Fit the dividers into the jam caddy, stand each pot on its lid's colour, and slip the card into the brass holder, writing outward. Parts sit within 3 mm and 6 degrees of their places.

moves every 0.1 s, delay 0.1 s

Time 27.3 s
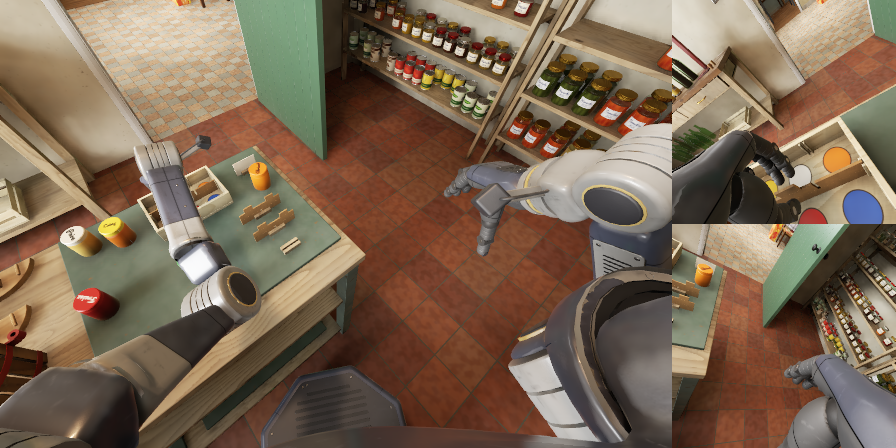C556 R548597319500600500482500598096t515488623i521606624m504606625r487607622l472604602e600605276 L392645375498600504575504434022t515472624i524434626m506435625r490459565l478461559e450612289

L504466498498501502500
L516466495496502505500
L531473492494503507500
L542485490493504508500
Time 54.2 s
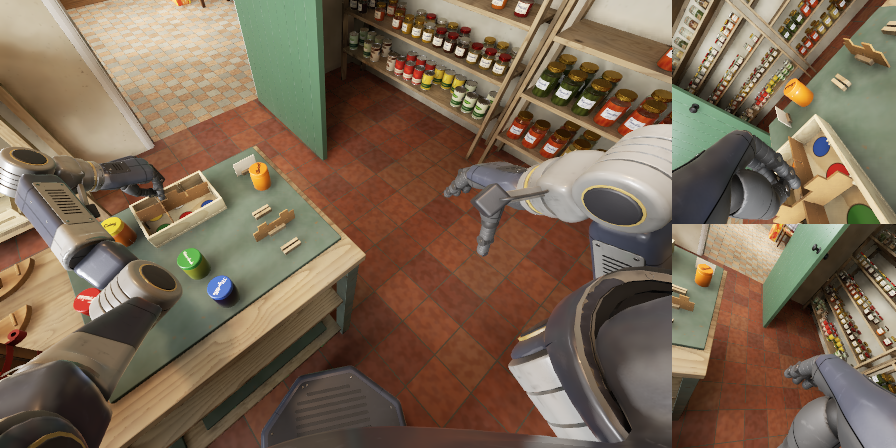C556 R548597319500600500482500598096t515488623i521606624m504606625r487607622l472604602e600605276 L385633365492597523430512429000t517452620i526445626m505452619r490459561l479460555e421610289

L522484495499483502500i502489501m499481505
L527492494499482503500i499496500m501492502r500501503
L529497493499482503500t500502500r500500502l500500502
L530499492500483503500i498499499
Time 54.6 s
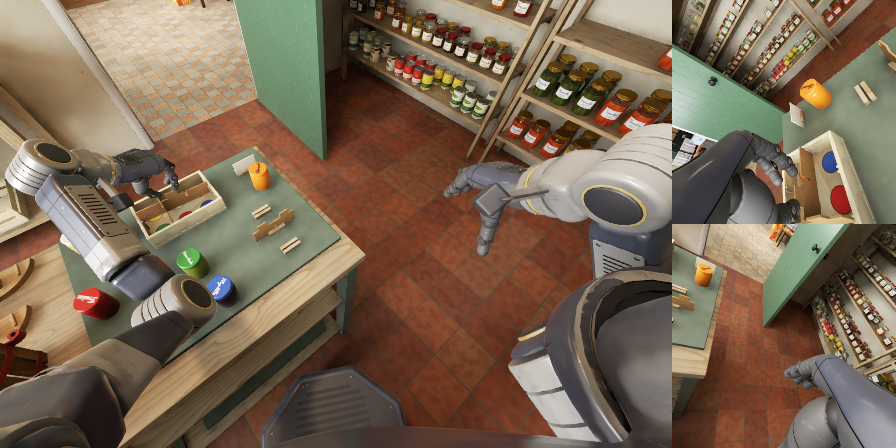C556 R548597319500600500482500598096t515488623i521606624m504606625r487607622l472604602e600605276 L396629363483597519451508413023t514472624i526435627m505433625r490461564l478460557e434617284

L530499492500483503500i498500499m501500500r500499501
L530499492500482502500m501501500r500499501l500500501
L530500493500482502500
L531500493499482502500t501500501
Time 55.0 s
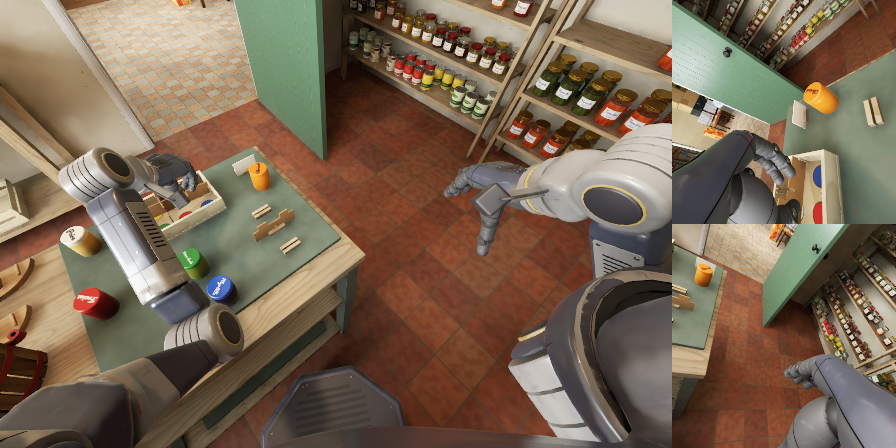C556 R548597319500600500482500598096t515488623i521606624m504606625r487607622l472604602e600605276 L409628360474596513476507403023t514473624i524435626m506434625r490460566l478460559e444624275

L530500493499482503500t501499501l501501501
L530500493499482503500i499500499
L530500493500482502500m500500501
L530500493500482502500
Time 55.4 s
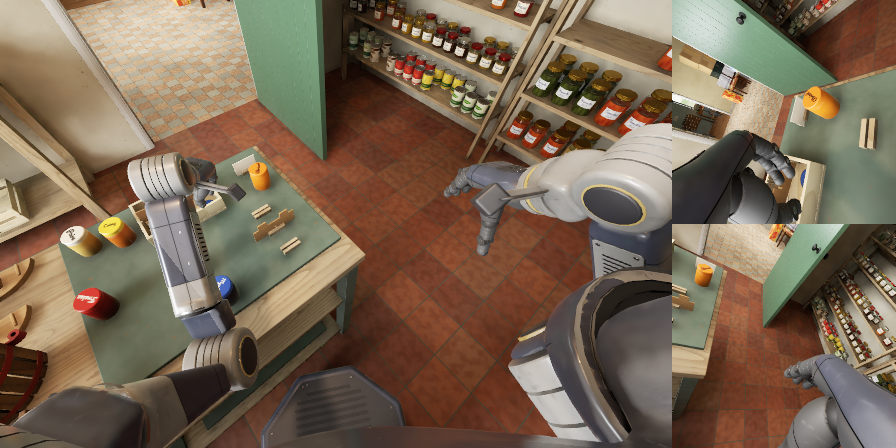C556 R548597319500600500482500598096t515488623i521606624m504606625r487607622l472604602e599605276 L420628357469595505499506400022t515472625i524435625m506434625r490460566l479461560e449626270

L529500493499482503500
L529500493499482503500
L529500493500482502500
L529501493500482502500
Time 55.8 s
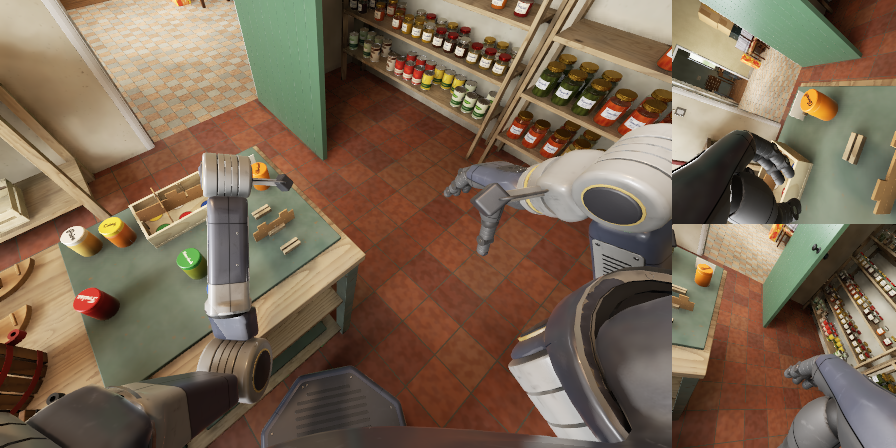C556 R548597319500600500482500598096t515488623i521606624m504606625r487607622l472604602e599605276 L435629354464593495529506405022t515472625i523435625m506434626r490460566l479461560e456626268

L528503493499482503500
L525508494499483503500
L522516494499483502500
L516520495500485502500
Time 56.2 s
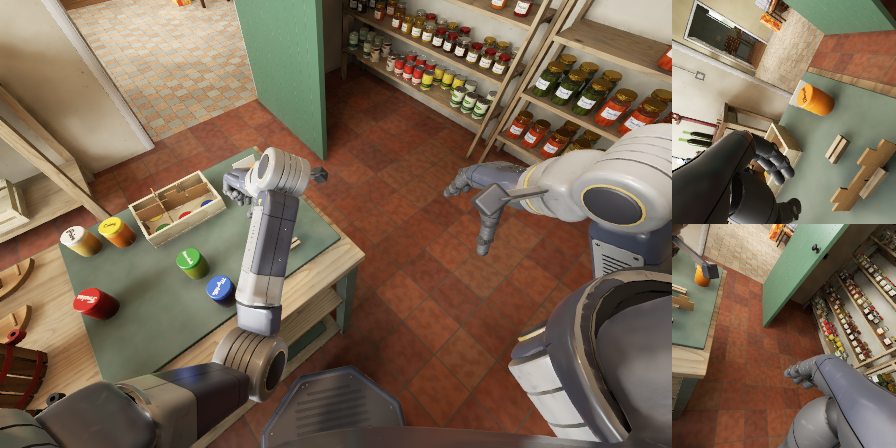C556 R548597319500600500483500598096t515488623i521606624m504606625r487607622l472604602e599605276 L445631351463592485550507414022t515472625i523435625m506434626r490460566l479461560e461624269

L507518498500490501500
L502513499500495500500e505498499
hold
hold
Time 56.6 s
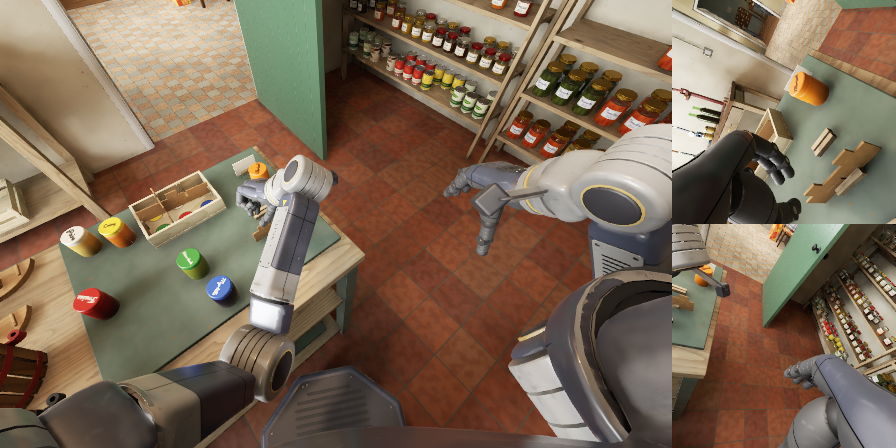C556 R548597319500600500482500598096t515488623i521606624m504606625r487607622l472604602e599605276 L449638350464591480561508421022t515472625i523435625m506434626r490460566l479461560e464623269

hold
L499505499
L500512500
L500518500
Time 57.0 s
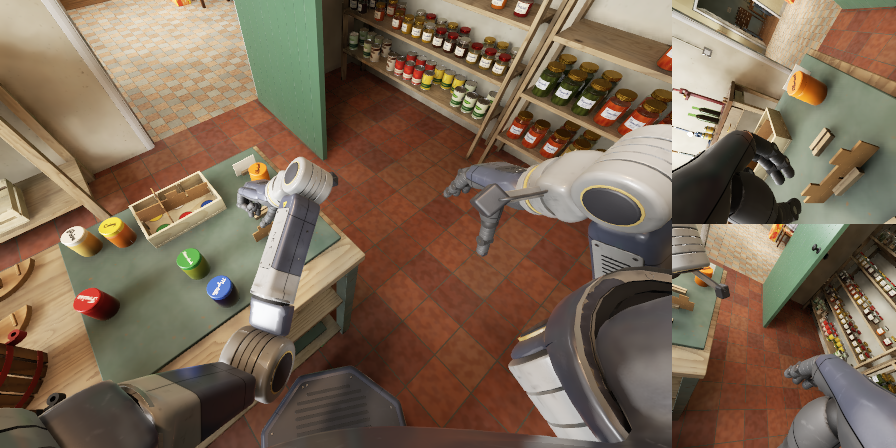C556 R548597319500600500482500598096t515488623i521606624m504606625r487607622l472604602e599605276 L449640350464591481561508421022t515472625i523435625m506434626r490460566l479461560e464623269

L500520499500501500500
L499518499
L499513499
L499506499
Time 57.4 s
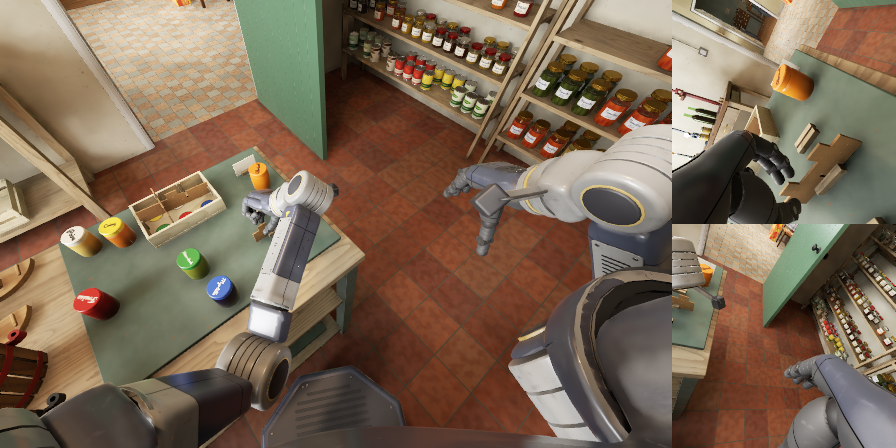C556 R548597319500600500482500598096t515488623i521606624m504606625r487607622l472604602e599605276 L449649350463591481560507421022t515472625i523435625m506434626r490460566l479461560e462625266

L500502499
L500500499
hold
hold
hold
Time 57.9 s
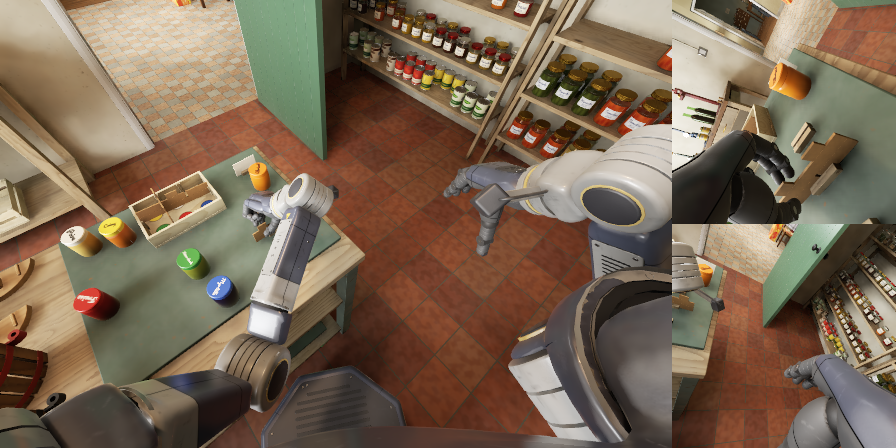C556 R548597319500600500482500598096t515488623i521606624m504606625r487607622l472604602e599605276 L449649350463591481560507421022t515472625i523435625m506434626r490460566l479461560e462625266

Lt500494500i500504501m500506500
hold
Lt500494500i500505500m500506500
Lt500495500i500507500m500506500
Lt500495500i500507500m500506500
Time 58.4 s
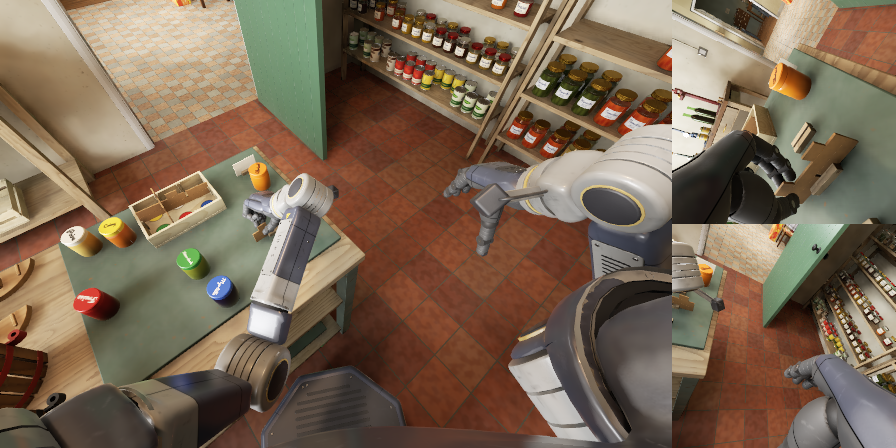C556 R548597319500600500482500598096t515488623i521606624m504606625r487607622l472604602e599605276 L449649350463591481560508421009t515465625i523440626m506441626r490460566l479461560e462625266

Lt500495500i500507500m500506500
Lt500494499i500507499m500506499
Lt500498499i500503499m500502499
Lt500493497i499503498m500502498r500500499l500500499
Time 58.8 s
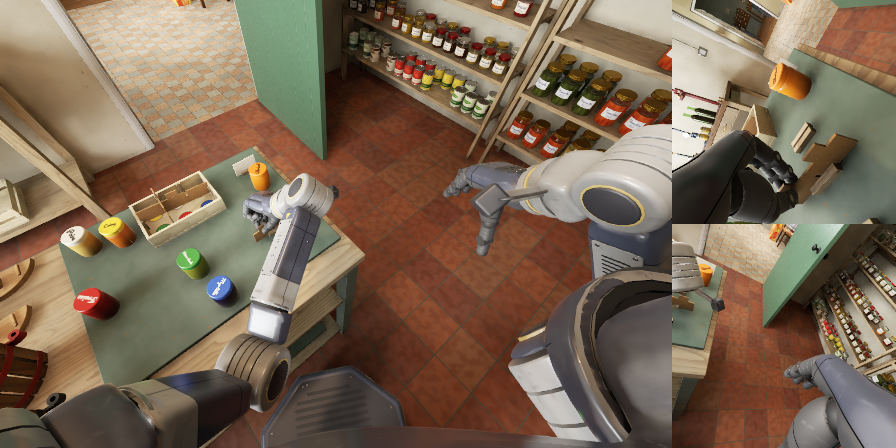C556 R548597319500600500482500598096t515488623i521606624m504606625r487607622l472604602e599605276 L449649350463591481560508421000t515462625i524447626m506447626r490460566l479461560e462625266

Lt501489496i499505498m500504498r500500497l500500497
L499497499t501488496m500505498l501500497
L499493499m499505497r500500497
L499486499i498506497m499505497r500500497l501499497
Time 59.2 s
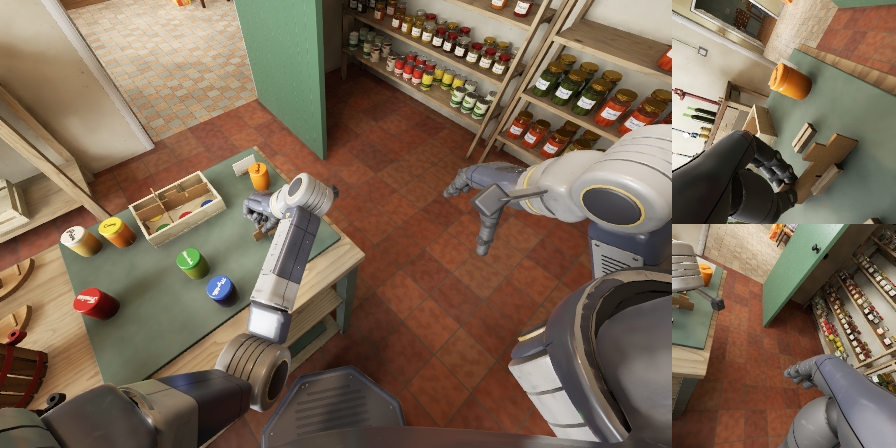C556 R548597319500600500482500598096t515488623i521606624m504606625r487607622l472604602e599605276 L449649350463591481560507421000t515460624i524447626m507447626r490460563l479461557e462625266

L499480499
L499479499r500500497l500500498
L499484499i499506498r500500497l500500498
L499490499
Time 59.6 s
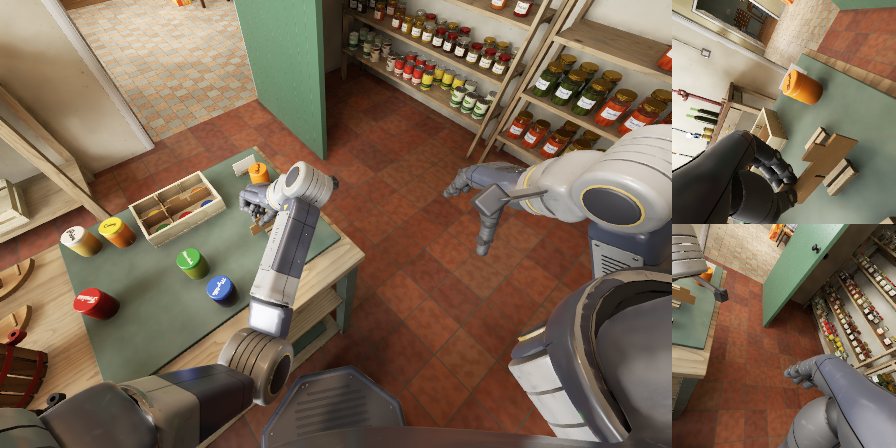C556 R548597319500600500482500598096t515488623i521606624m504606625r487607622l472604602e599605276 L449641350463591481560508421000t515460624i523447625m506447625r490460560l479461554e463624268

hold
Lr499499498l500499498
hold
hold
Ll501500502
hold
hold
Ll501500502
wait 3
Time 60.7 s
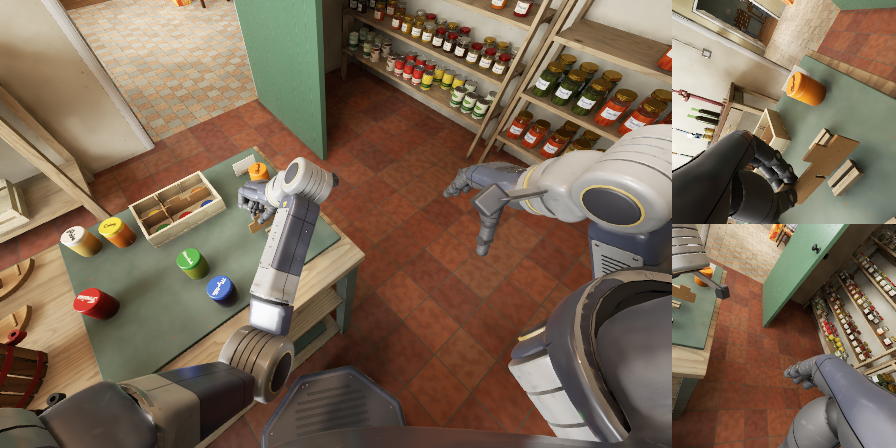C556 R548597319500600500482500598096t515488623i521606624m504606625r487607622l472604602e599605276 L449639350463591481560507421000t515460624i524447625m506447625r490459557l479460554e464623269

hold
L500499499
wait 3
L498492499500502500500
L497485500500506500500
L493479502500511500500
L488477504500515501500
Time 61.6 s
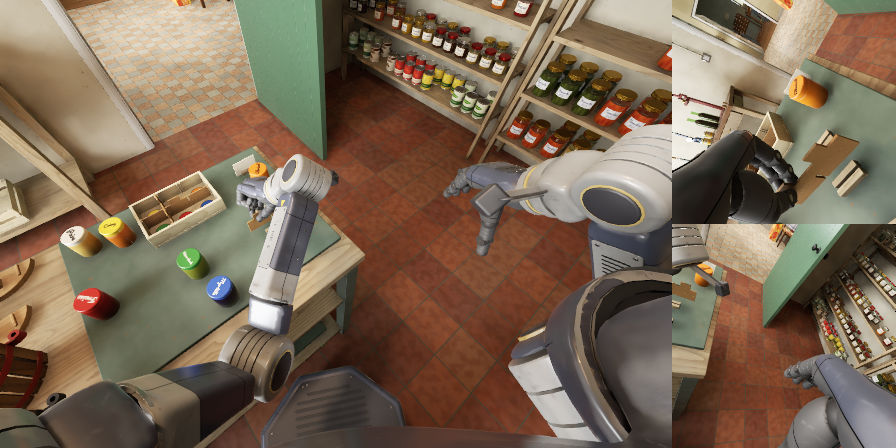C556 R548597319500600500482500598096t515488623i521606624m504606625r487607622l472604602e599605276 L449636351463591482557507418000t515460624i524447625m506447625r490459557l479460554e463623269

L482481506500517501500
L477488509500518501500
L473494511500519501500
L472498511500519501500
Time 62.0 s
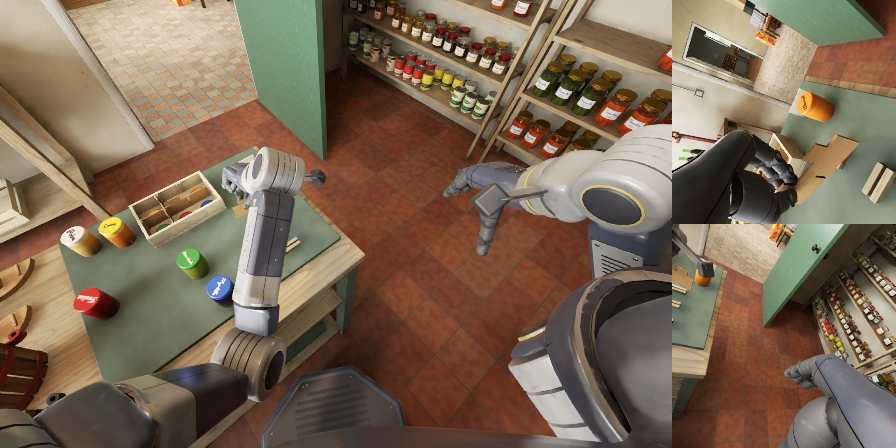C556 R548597319500600500482500598096t515488623i521606624m504606625r487607622l472604602e599605276 L440628355458590493532508405000t515460624i524447625m506447625r490459557l479460554e458625269

L471500511500519500500
L471500511500519500500
L471499512500519501500
L471499512500518501500
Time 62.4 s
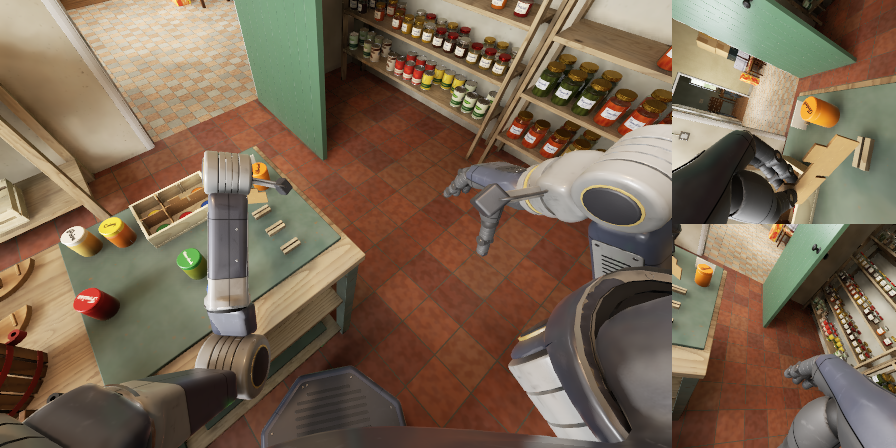C556 R548597319500600500482500598096t515488623i521606624m504606625r487607622l472604602e599605276 L429628360457590504507507400000t515460624i524447625m506447625r490459557l479460554e453626269

L470500512500518501500
L470500512500519501500
L471499511500519501500
L471499511501519501500
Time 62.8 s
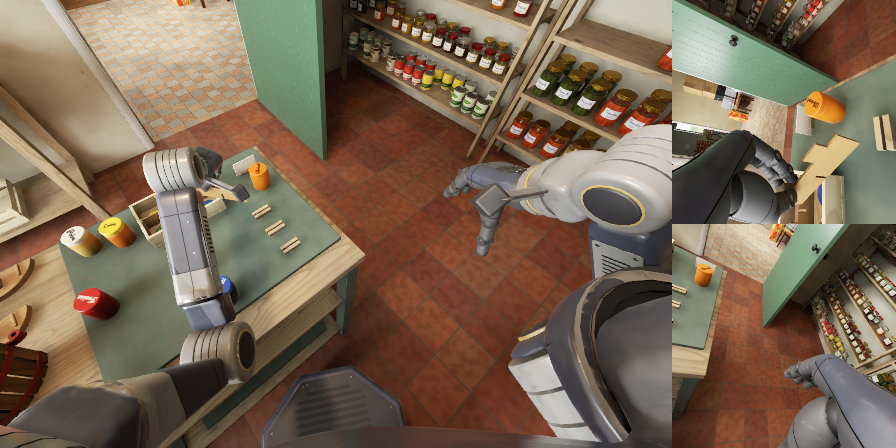C556 R548597319500600500482500598096t515488623i521606624m504606625r487607622l472604602e599605276 L416628367458589515479506403000t515460624i524447625m506447625r490459557l479460554e447625273

L471499512501519501500
L470500512500519500500e482486521
L470500512499519500500
L471500512500519501500
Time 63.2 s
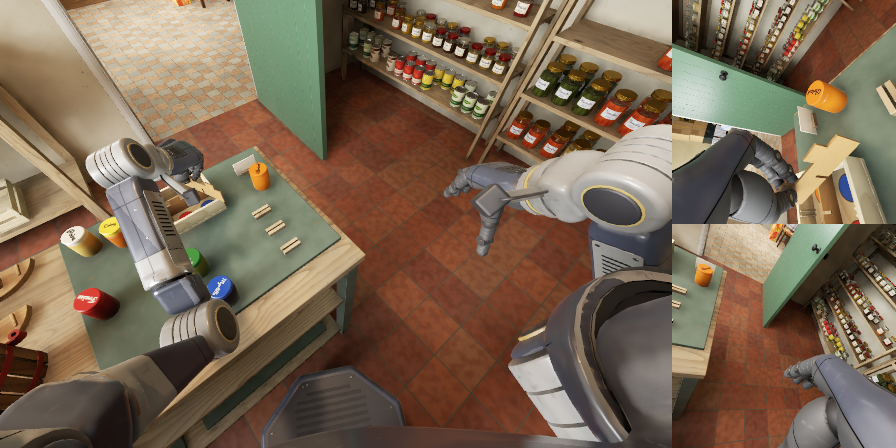C556 R548597319500600500482500598096t515488623i521606624m504606625r487607622l472604602e599605276 L402628374464589528449506414000t515460624i524447625m506447625r490459557l479460554e437619283

L473502510500519501500
L476505508500518501500
L484509506500515501500
L492511503500511501500
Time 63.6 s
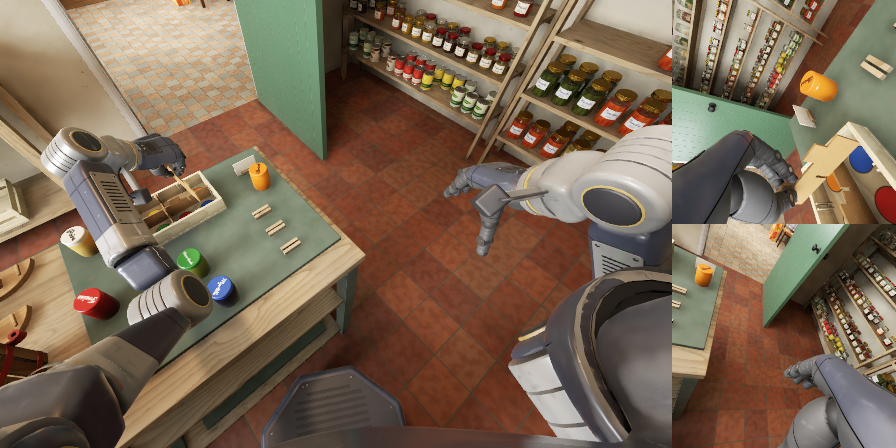C556 R548597319500600500482500598096t515488623i521606624m504606625r487607622l472604602e599605276 L392629378471589535429505430000t515460624i524447625m506447625r490459557l479460554e428613288

L497507500500506501500
hold
hold
L500502499501500500500
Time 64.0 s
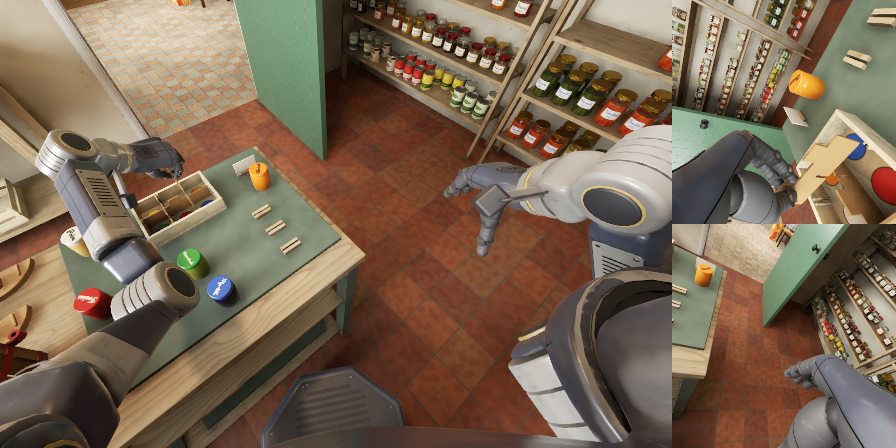C556 R549597319500600500482500598096t515488623i521606624m504606625r487607622l472604602e600605276 L390633380474589538422504438000t515460624i524447625m506447625r490459557l479460554e425610289

L499505500
L499507500
L499506499501500500500
L500503499
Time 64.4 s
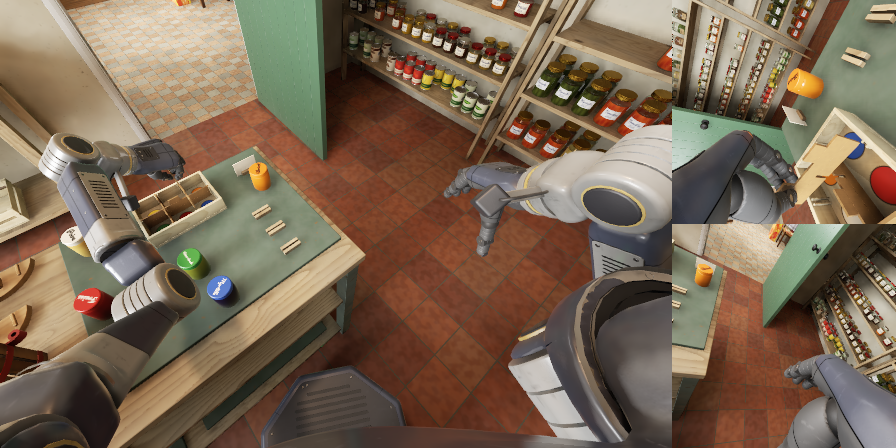C556 R548597319500600500482500598096t515488623i521606624m504606625r487607622l472604602e599605276 L390635380474588539422505438000t515460624i524447625m506447625r490459557l479460554e425611289

hold
L500499499
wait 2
L500500499
L500501500
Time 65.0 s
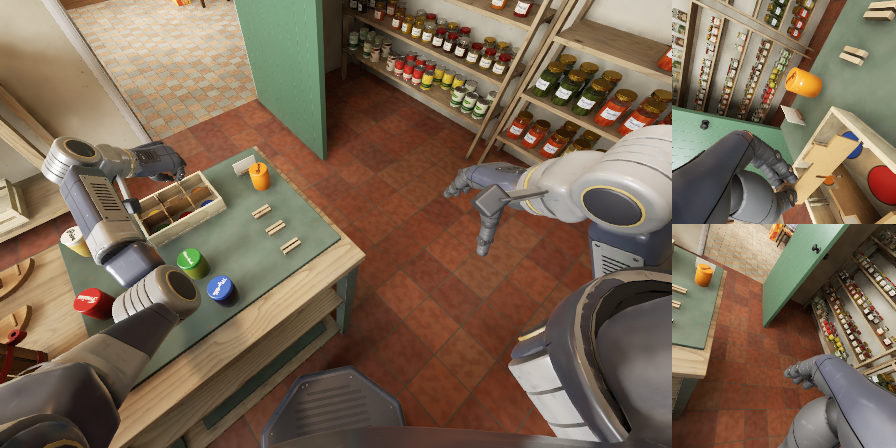C556 R548597319500600500482500598096t515488623i521606624m504606625r487607622l472604602e599605276 L390636380474588540422505438000t515460624i524447625m506447625r490459557l479460554e425611288

L500502500
L500502499
L500503498
L500502499
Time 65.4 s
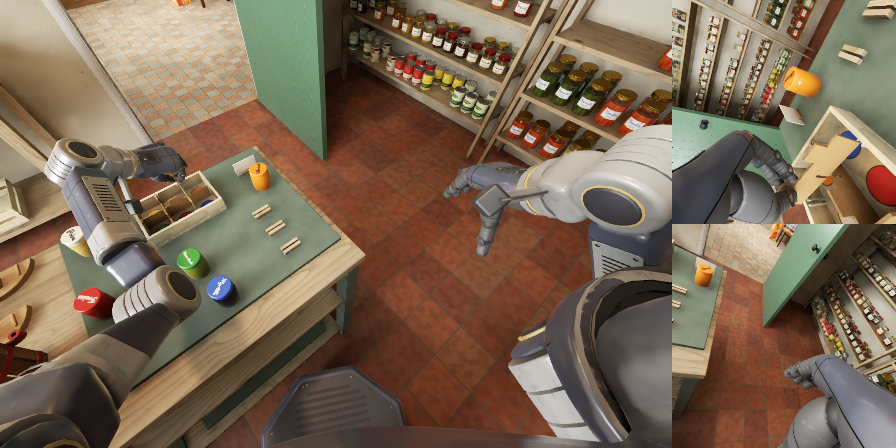C556 R548597319500600500482500598096t515488623i521606624m504606625r487607622l472604602e599605276 L390637380474588540422505438000t515460624i524447625m506447625r490459557l479460554e425612288

hold
hold
L500502498501500500500
L500505497502500501500
L501505497503500502500
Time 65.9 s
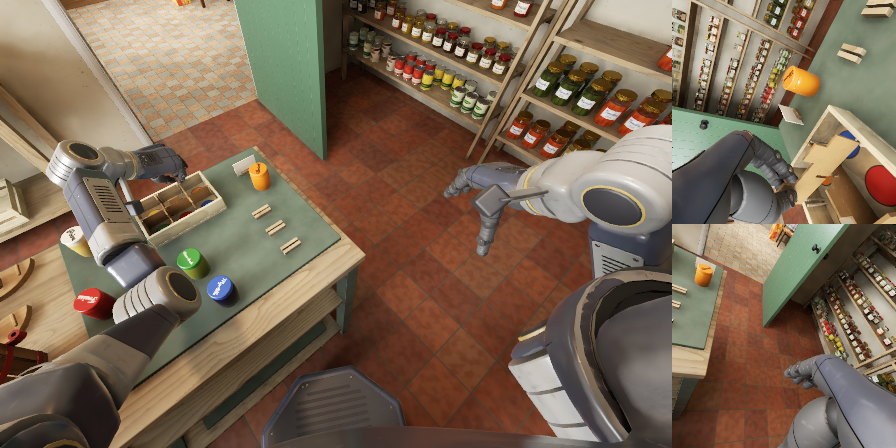C556 R548597319500600500482500598096t515488623i521606624m504606625r487607622l472604602e599605276 L390638380474588540422505438000t515460624i524447625m506447625r490459557l479460554e425612288

L501504498503500502500
L501504499502500502500
L501505499
hold
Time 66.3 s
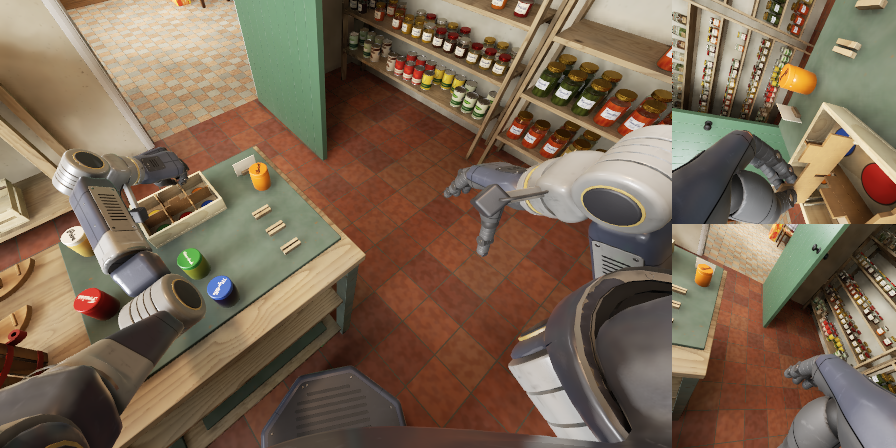C556 R548597319500600500482500598096t515488623i521606624m504606625r487607622l472604602e599605276 L390639380471585543422505438000t515460624i524447625m506447625r490459557l479460554e427615286

hold
hold
Lt501495498i499503499m500503499l500501500
Lt501500500i500501500m500501500l500500501
Lt500501500i500498500m500498500l500499500
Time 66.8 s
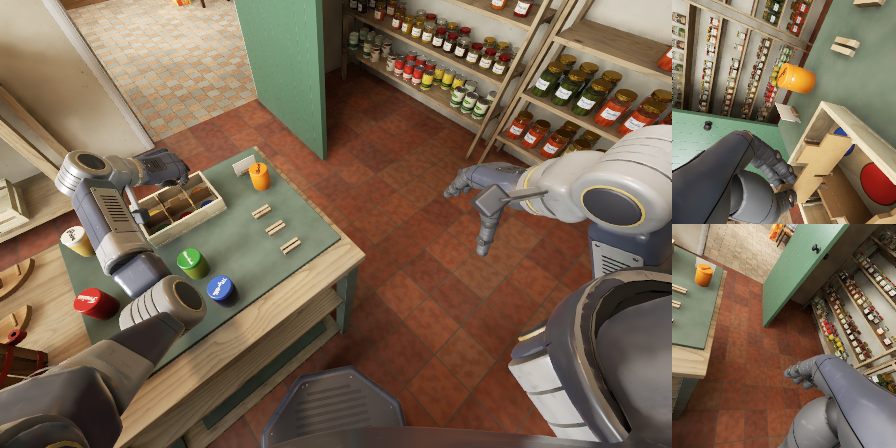C556 R548597319500600500482500598096t515488623i521606624m504606625r487607622l472604602e599605276 L390640380471585544422505438000t514461624i524447625m506447625r490459557l479460554e427615286

L500501498t500502500i500497500m500497500l500499500
Lt500503500i500496500m500496500
Lt500507500i500492500m500493500r500500502l501500501
Lt501506500m500494500r501502503l501502503
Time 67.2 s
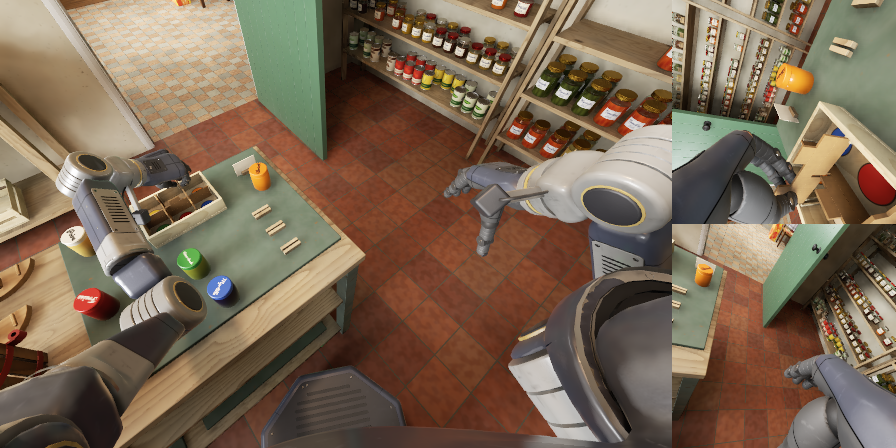C556 R548597319500600500482500598096t515488623i521606624m504606625r487607622l472604602e599605276 L390641380471585543422505438008t514465624i524442625m506442625r490459557l478459554e427615285

Lr500501505
Lm500498500l501501503
hold
Lr500500502l500500502
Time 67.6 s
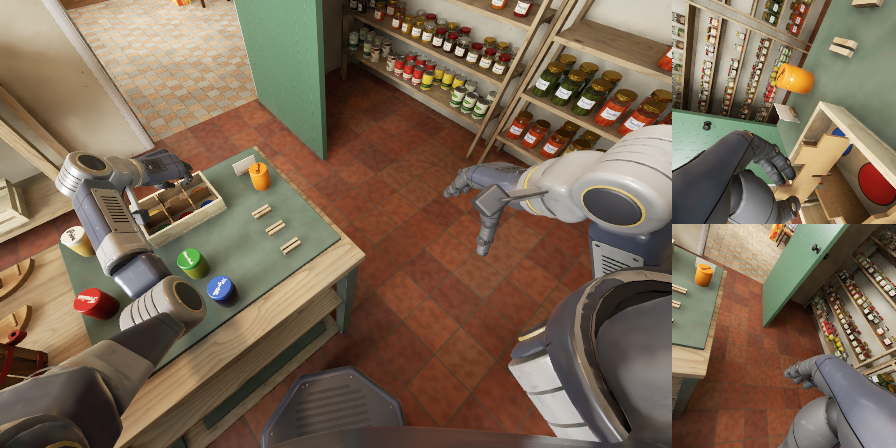C556 R548597319500600500482500598096t515488623i521606624m504606625r487607622l472604602e599605276 L390641380471585543422505438016t515469624i524437625m506437625r490460562l479461558e427615285

L500498499r500500502
L501496498498501498500r500500502
L502493495495501493500r500500502
L503491492492501489500
L504490490490501486500
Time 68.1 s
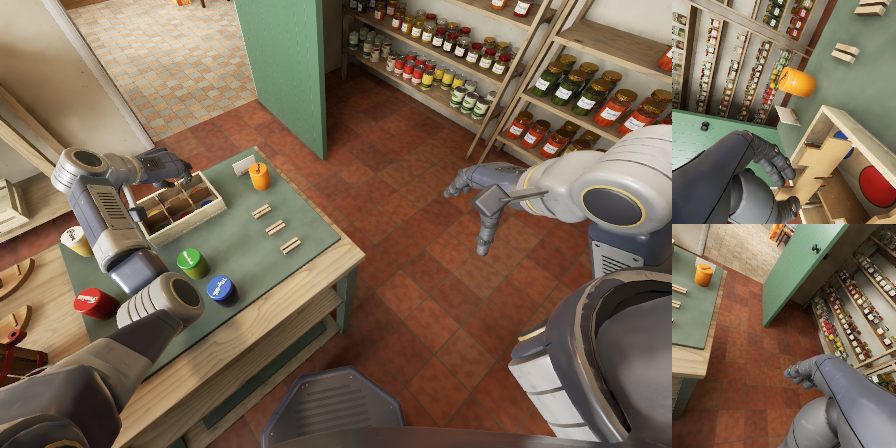C556 R548597319500600500482500598096t515488623i521606624m504606625r487607622l472604602e599605276 L391639378478589539421507439017t515469624i524437625m506437625r490460565l478461559e425612288

L504489490490501486500
L504490491491501488500
L503493494494500492500
L502497497498500496500
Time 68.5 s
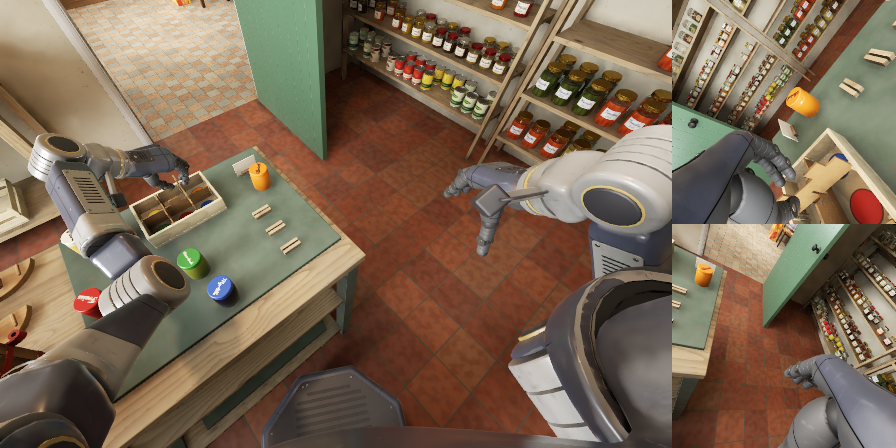C556 R548597319500600500482500598096t515488623i521606624m504606625r487607622l472604602e600605276 L394635374496596526423513438017t515469624i524437625m506437625r490460565l478461559e421606292

hold
hold
Lt500496500i500505500m500504500
L499500499m500505500
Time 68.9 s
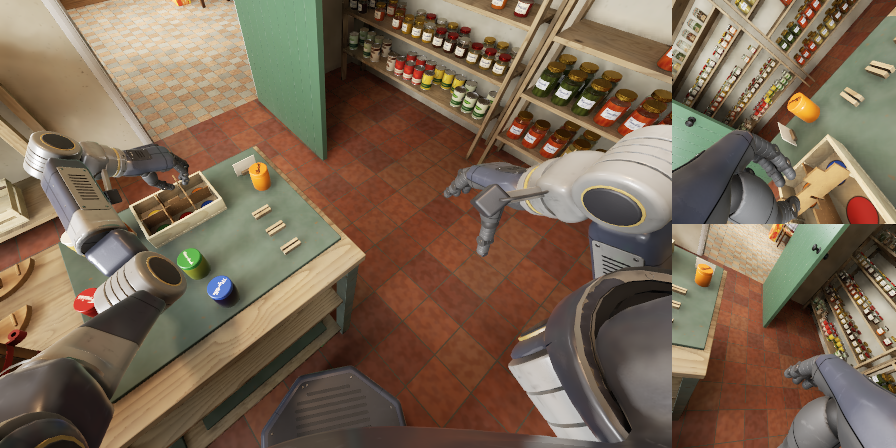C556 R548597319500600500482500598096t515488623i521606624m504606625r487607622l472604602e599605276 L394635374498597525423514438015t515469624i524438626m506438625r490460565l478461559e420606292

L499501499499500500500t500496500i500506500m500505500
L499502499t500496500i500506500m500505500
L500502499t500496500i500506500m500505500
L500503499t500496500i500506500m500505500
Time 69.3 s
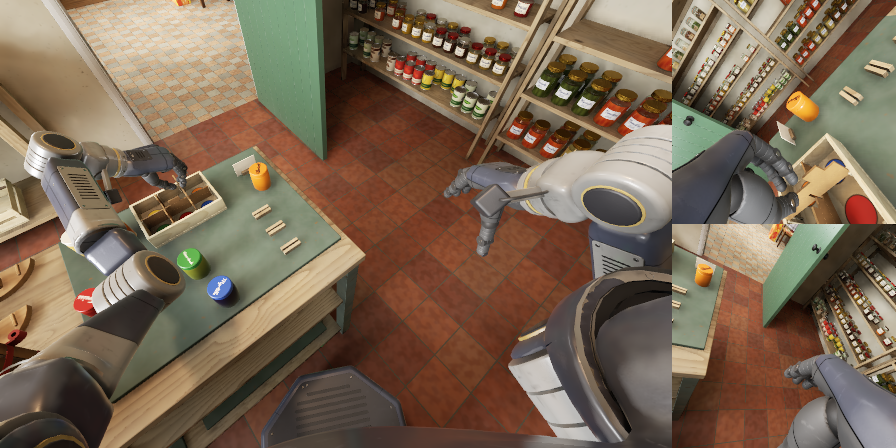C556 R548597319500600500482500598096t515488623i521606624m504606625r487607622l472604602e600605276 L394636374498597524423514438003t515463624i524446626m506445626r490460565l478461559e420606292

L500503499t500496500m500505500
L500504499t500496500i499502499
L500504499m500501499
L500505499t500492497i498504498m500504498r500499500l501500499
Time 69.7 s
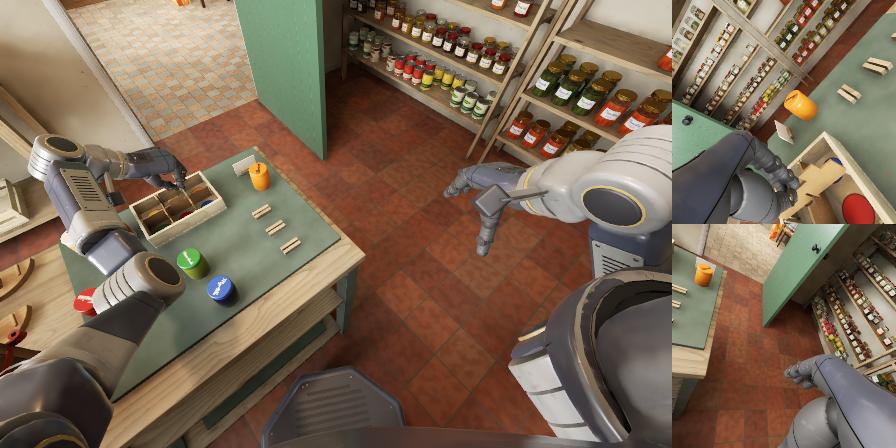C556 R548597319500600500482500598096t515488623i521606624m504606625r487607622l472604602e599605276 L394637374498597524423514438000t515460625i524450625m506449626r490460565l478461559e420606292

L500505499t500496499i500501500m500502499r500500497l501500497
L500505499t501496498r500500497
L500506498r500500497
L500507498r500499498l500499498
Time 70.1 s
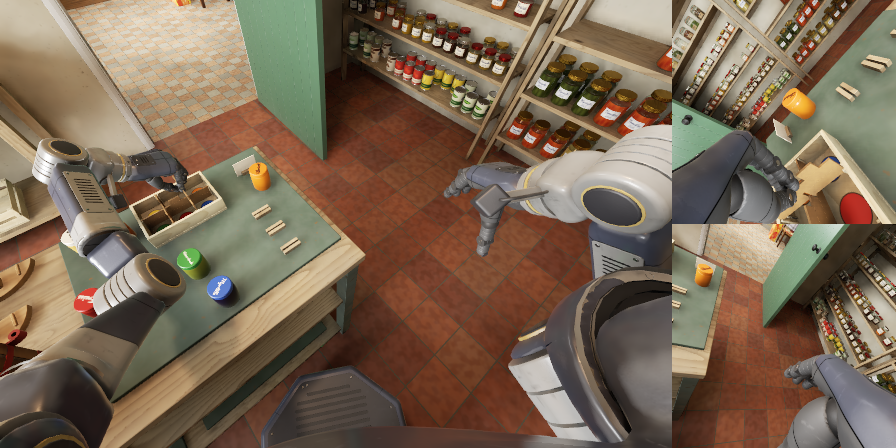C556 R548597319500600500482500598096t515488623i521606624m504606625r487607622l472604602e599605276 L394640374498597525423514438000t515460624i523451625m506450625r490460562l479461557e420607291

L500508499m500502499
L500508499r500499499
L500507499
L500507499
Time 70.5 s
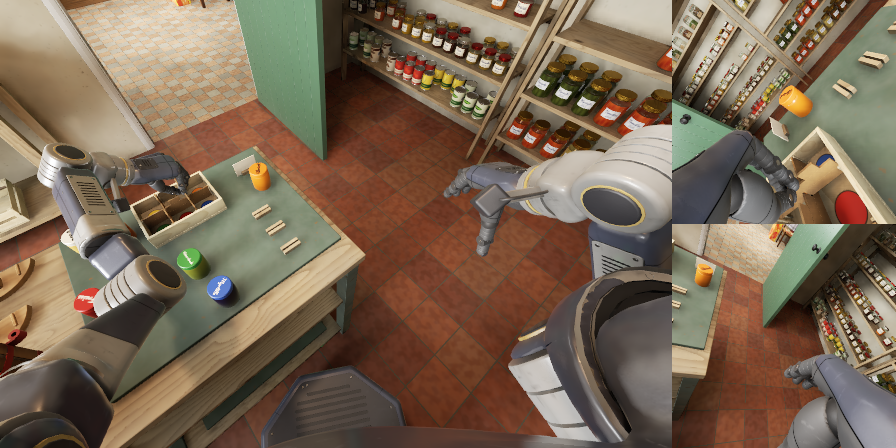C556 R548597319500600500482500598096t515488623i521606624m504606625r487607622l472604602e599605276 L394642374498597525423514438000t515460624i523451625m506450625r490459561l479460555e420607291

L500507499
L500507499
L500507499
L500508498t501496499
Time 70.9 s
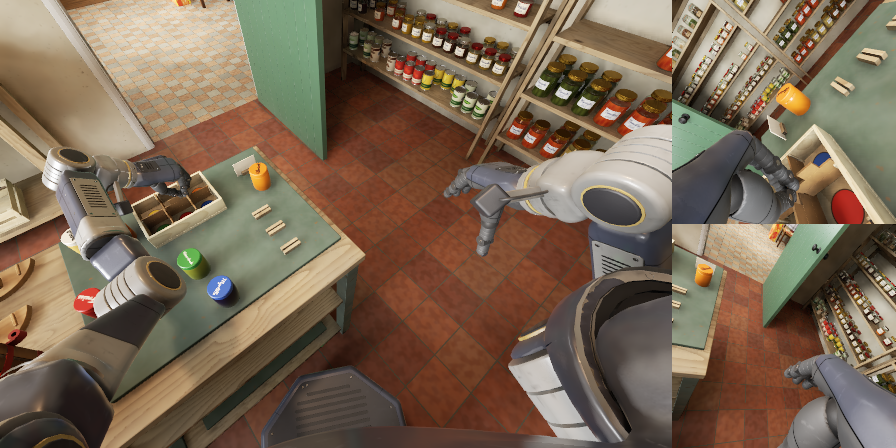C556 R548597319500600500482500598096t515488623i521606624m504606625r487607622l472604602e599605276 L394644374498597525423514438000t515459624i523451625m506450625r490459561l479460555e420608291

L500509498t501493498i499502499m500503499
L500509498t502483494i498507497m499507496
L499510498t504475488i497511494m498512493r500499498l500499498
L499511498t504477489i497509495m499511494r500500497
